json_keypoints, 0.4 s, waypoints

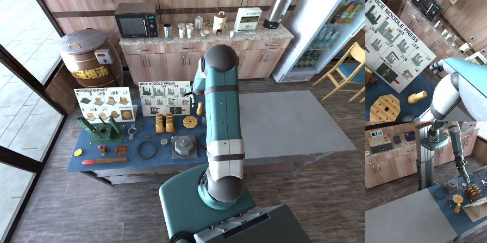R 640 -139 315, 0 0 -100, 96 -26 0, 96, tips 14 -27 114, 21 121 114, 4 121 116. Base. Head -19 56. Camera 8 149 1050, 53 -19 -83, -33 -94 0
{"arm": {"points": [639.8, -139.6, 435.4, 584.1, -123.9, 315.4, 696.0, -154.5, 315.5], "thumb": [14.2, -26.8, 114.1], "index": [21.1, 120.8, 114.4], "middle": [4.0, 121.2, 116.0]}, "base": [0.0, 0.0, 0.000], "head": [-0.337, 0.970]}

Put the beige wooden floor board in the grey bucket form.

{"arm": {"points": [639.9, -139.4, 333.3, 584.3, -123.8, 213.1, 696.2, -154.3, 213.4], "thumb": [15.3, -27.1, 113.7], "index": [21.0, 121.0, 114.3], "middle": [4.4, 121.3, 115.9]}, "head": [-0.336, 0.971]}
